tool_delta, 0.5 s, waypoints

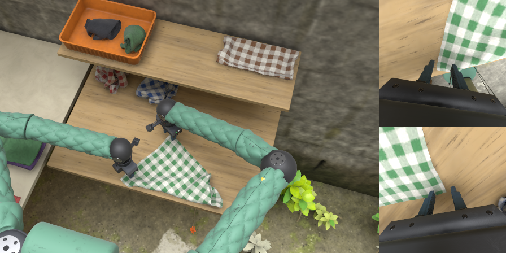R -76 1676 841, 0 100 0, -66 0 75, 39. L -244 1657 662, 0 100 0, 70 0 -72, 41. Base. Camera 1705, 0 89 46, 100 -1 0

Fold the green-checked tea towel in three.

R498493515504500486500 L488499534496500492500 B500500500
